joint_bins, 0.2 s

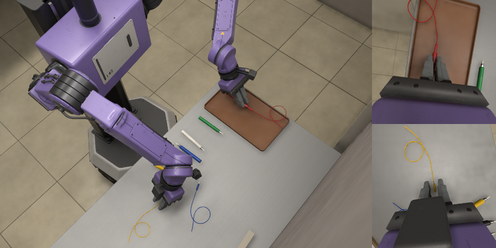R joints 139 4 7 94 -14 -72 155, 511 -302 17, -14 -39 -91, -94 35 0, 22. L joints 117 47 58 117 -89 -67 -93, 540 152 25, 49 -7 -87, -14 -99 0, 11. Torso joints 624. Camera 793 -459 1120, -30 35 -89, 82 57 -6

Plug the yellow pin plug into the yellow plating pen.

128 128 128 128 128 128 128 59 128 128 128 128 128 128 128 0 128
